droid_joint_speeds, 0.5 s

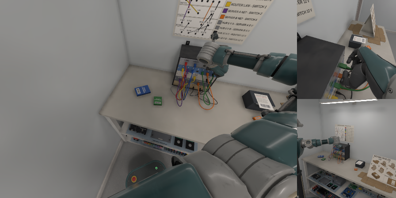R joints -39 99 25 104 51 -95 160, 437 -581 213, 40 -32 -86, -62 -78 0, 12, tips 16 28 107, 18 66 108, 7 43 69, -10 41 60, -22 41 54. Torso joints 721. Base. Camera 119 -33 631, 53 -21 -82, -37 -93 0

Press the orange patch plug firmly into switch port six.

[0.20, -0.21, 0.03, 0.20, -0.12, -0.26, -0.11, 0.87, 0.000, 0.000, 0.000, 0.000, 0.000, 0.000, 0.000, 0.000, 0.005, 0.000, -0.004, 0.005, 0.000, -0.001, 0.006, 0.000, 0.000, 0.000, 0.000]
